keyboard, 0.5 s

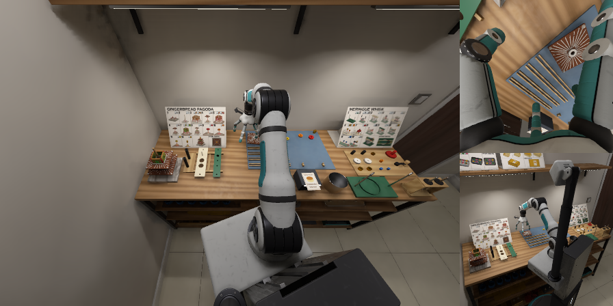R 114 721 759, -1 100 0, 99 0 -10, 144, tips 0 -81 147, 110 -36 132, 47 64 147, -47 64 147, -113 -37 129. Base. Camera 1761, 0 79 62, 100 0 0

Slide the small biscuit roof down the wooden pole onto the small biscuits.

> d59 f67 w46 e1
